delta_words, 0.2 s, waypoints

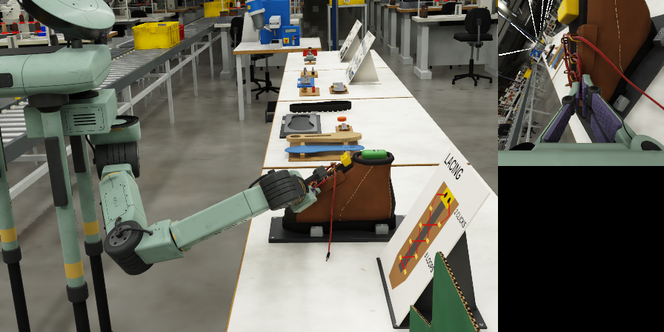R 123 521 1469, 33 34 88, 50 73 -47, 2. Base. Camera 647, -1 29 96, 100 5 0

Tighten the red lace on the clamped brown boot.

R left 2 up 3 tipleft 1 close 2 B500500500
